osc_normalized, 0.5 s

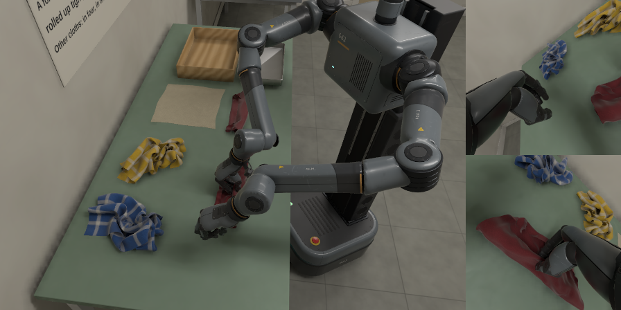R 564 71 26, -27 15 -95, 84 -45 -31, 2, tips 17 33 125, 24 52 125, 6 52 126, -13 48 121. L 698 248 119, 1 0 -100, -92 40 -1, 19, tips 16 -29 124, 25 -65 124, 6 -64 124, -13 -40 66. Base. Camera 857 720 963, -28 -62 -73, -92 40 1

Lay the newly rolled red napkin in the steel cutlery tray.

[0.007, -0.006, -0.013, 0.000, 0.000, 0.000, 1.00, 0.000, 0.000, 0.000, 0.000, 0.000, 0.000, 0.000, 0.000, 0.000, 0.000, 0.000, 0.000, 0.000, 0.000, 0.000, 0.000, 0.000, 0.000, 0.62, 0.000, 0.000, 0.000, 0.000, 0.000, 0.000, 0.000, 0.000, 0.000, 0.000, 0.000, 0.000, 0.000, 0.000, 0.000]
